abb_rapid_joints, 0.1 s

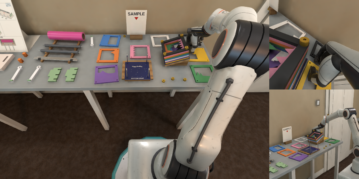R joints 22 27 86 13 39 -47, 741 -208 780, 1 -1 -100, 100 -2 1, 8, tips 25 45 155, 25 88 156, 9 61 105, -14 57 94, -31 55 84. Torso joints 273. Base. Head 0 54. Camera 14 156 1330, 58 0 -81, 0 -100 0
MoveAbsJ [22.5,26.8,85.9,13.3,38.8,-47.1], vmax, fine, tool0;
g_MoveTo 8.2;
Set_thumb [24.5,45.1,154.8];
Set_index [25.0,87.8,155.6];
Set_middle [8.7,61.4,105.1];
Set_ring [-14.1,57.0,94.2];
Set_little [-30.6,55.2,84.4];
Set_torso [273.2];
Set_base [0.0,0.0,0.0];
Set_head [-0.1,54.4];

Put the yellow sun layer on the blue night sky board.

MoveAbsJ [22.4,27.0,86.1,13.0,38.9,-46.9], vmax, fine, tool0;
g_MoveTo 7.5;
Set_thumb [24.5,46.6,154.9];
Set_index [25.0,86.9,156.9];
Set_middle [8.6,61.5,105.9];
Set_ring [-14.1,56.9,94.5];
Set_little [-29.9,55.2,85.1];
Set_base [0.1,0.0,0.0];
